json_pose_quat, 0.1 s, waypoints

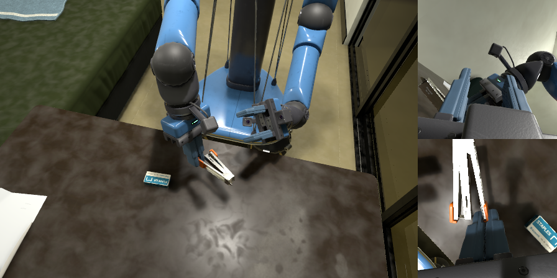R 736 -17 789, 22 23 -95, 87 -50 8, 6. L 678 82 865, 72 -49 49, -69 -46 56, 44. Camera 1079 87 1335, -59 -13 -80, -24 97 2
{"right": {"position": [0.736, -0.017, 0.789], "rotation": [0.043, -0.851, -0.501, -0.154], "gripper": 0.006}, "left": {"position": [0.678, 0.082, 0.865], "rotation": [0.520, 0.504, 0.023, 0.690], "gripper": 0.044}}

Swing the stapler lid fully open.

{"right": {"position": [0.756, -0.004, 0.808], "rotation": [0.055, -0.827, -0.491, -0.266], "gripper": 0.000}, "left": {"position": [0.678, 0.082, 0.866]}}
